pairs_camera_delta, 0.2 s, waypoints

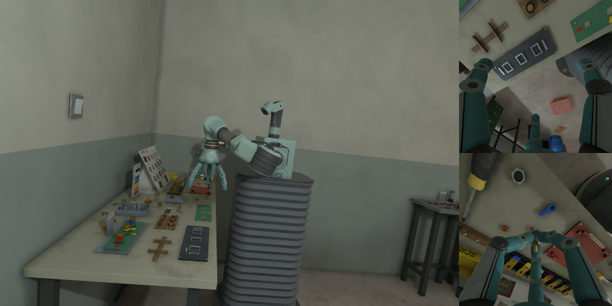R -209 156 2006, -10 99 11, 22 13 -97, 10, tips 0 -12 145, 11 7 146, -12 8 146. L -92 128 1073, -11 99 11, -5 -11 99, 142, tips 0 82 147, 71 -41 147, -71 -41 147. Base. Camera 488, 11 -99 -11

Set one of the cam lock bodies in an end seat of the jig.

R: position x=+1 y=-2 z=-3 rotation rx=+0.2 ry=-0.1 rz=+0.1 grip=+20 thumb thumb_x=+0 thumb_y=+28 thumb_z=-19 index index_x=-33 index_y=-20 index_z=-30 middle middle_x=+34 middle_y=-22 middle_z=-31 | L: position x=+1 y=+1 z=-3 rotation rx=+0.2 ry=+0.0 rz=+0.0 | base forward=-1 left=+42 turn_left=+0.1
